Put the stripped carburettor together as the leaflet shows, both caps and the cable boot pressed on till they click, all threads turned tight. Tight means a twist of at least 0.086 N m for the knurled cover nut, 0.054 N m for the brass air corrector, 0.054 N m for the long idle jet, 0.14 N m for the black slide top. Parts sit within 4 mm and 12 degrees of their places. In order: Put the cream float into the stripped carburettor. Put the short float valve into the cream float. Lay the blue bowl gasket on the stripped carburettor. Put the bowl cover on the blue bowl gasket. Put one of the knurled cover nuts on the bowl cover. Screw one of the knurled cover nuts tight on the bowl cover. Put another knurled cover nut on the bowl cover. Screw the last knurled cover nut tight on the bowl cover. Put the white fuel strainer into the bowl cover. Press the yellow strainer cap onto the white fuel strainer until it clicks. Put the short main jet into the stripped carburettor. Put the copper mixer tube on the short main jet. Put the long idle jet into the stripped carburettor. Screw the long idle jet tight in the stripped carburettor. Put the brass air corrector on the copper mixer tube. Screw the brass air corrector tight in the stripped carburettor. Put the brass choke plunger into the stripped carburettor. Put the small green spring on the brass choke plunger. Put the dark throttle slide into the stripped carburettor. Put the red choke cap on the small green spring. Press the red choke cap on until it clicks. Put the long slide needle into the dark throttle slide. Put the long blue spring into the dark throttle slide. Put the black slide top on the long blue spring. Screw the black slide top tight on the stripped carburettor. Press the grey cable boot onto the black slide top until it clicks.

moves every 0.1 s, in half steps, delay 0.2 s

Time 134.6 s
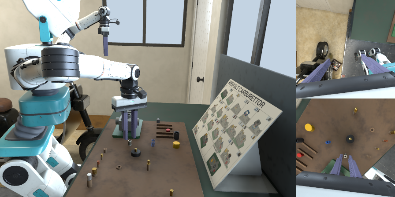C517 R482603446500600500412500452025e446520382 L429537612500600500522500402128e363504624

hold
R500502500
R500516500
R500528500
R500520500
hold
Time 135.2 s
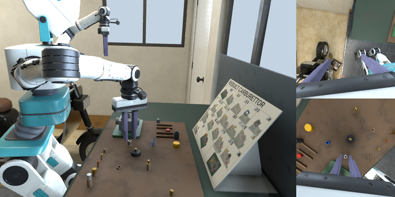C517 R482605446500600500412500452025e447521382 L429537612500600500522500402128e363504624

hold
R500500500500500500495
hold
hold
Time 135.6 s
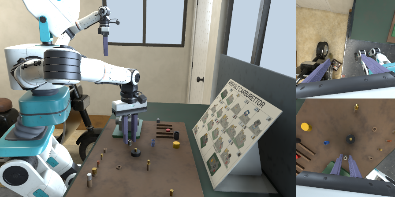C517 R482607446500600500412500452025e447521382 L429537612500600500522500402128e363504624

R500500500500500500495
hold
R500500500500500500495
hold
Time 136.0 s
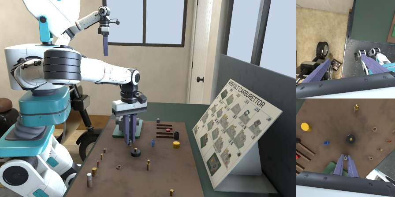C517 R483607446500600500412500452015e447521382 L429537612500600500522500402128e363504624

hold
hold
R500500500500500500496
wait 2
R500476500
R499450503
R498434518500496500500
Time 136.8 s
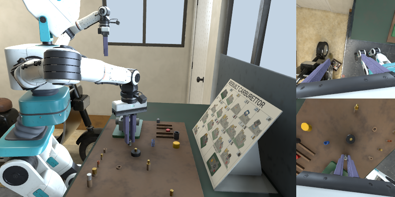C517 R483605446500600500412500452013e447520382 L429537612500600500522500402128e363504624

R498428533500490500500
R496430555498488501500
R495436575498488501500e533454558
R493446586500486500500e535454568
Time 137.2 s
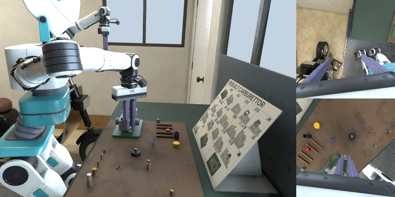C517 R482589453500600500415500447013e449514386 L429537612500600500522500402128e363504624

R493456593503486501500e532460571
R492466595503488501500
R493476597502488499500
R493490597502486499500
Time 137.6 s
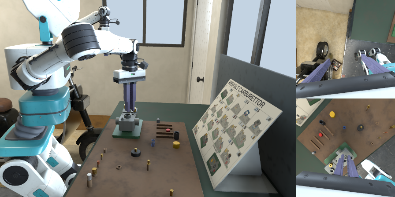C517 R480579473500600500421499439013e456505403 L429537612500600500522500402128e363504624

R493504591502488499500
R495520564502490499500
R499526535502494499500
R501518513
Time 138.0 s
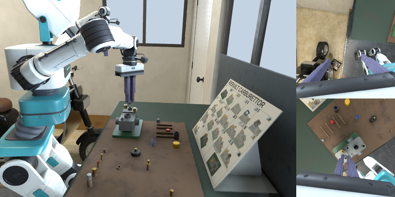C517 R479579492500600500427500432013e462503419 L429537612500600500522500402128e363504624

hold
R500502500500498500500
hold
hold
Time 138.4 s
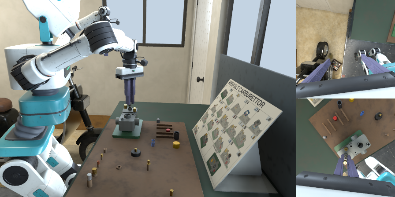C517 R479582494500600500428500431013e463504421 L429537612500600500522500402128e363504624

R499508498
R499516498
R502512499
R500504500
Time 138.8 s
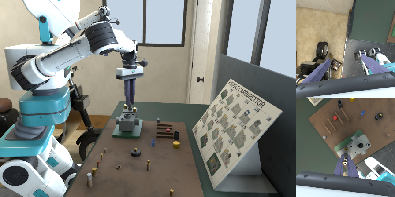C517 R479584494500600500428500431014e463505421 L429537612500600500522500402128e363504624

hold
hold
R500506500
R500512500
R500510500
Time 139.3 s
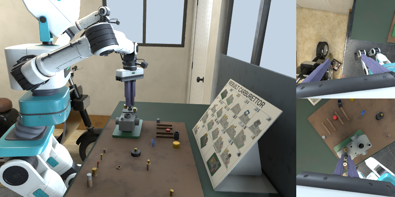C517 R479584494500600500428500431013e464505421 L429537612500600500522500402128e363504624

hold
hold
R500500500500500500510
R500500500500500500506
hold
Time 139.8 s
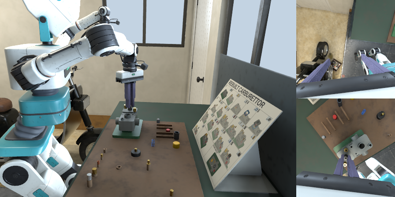C517 R479586494500600500428500431013e464506421 L429537612500600500522500402128e363504624

hold
hold
hold
R500490500
R503482497500500500519
